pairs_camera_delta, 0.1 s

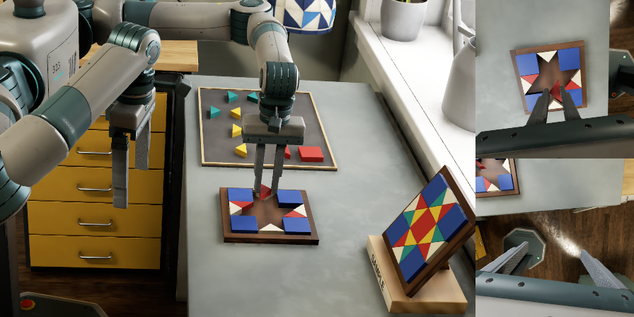R -192 41 1429, -8 87 48, -16 47 -87, 128. L 63 61 1752, -9 87 49, -99 -4 -11, 27. Camera 967, 8 -87 -48

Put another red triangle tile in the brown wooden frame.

R: position x=+0 y=+0 z=+0 rotation rx=+0.0 ry=+0.0 rz=-0.1 | L: position x=-2 y=+34 z=-42 rotation rx=-0.3 ry=+0.7 rz=+0.0 grip=-5
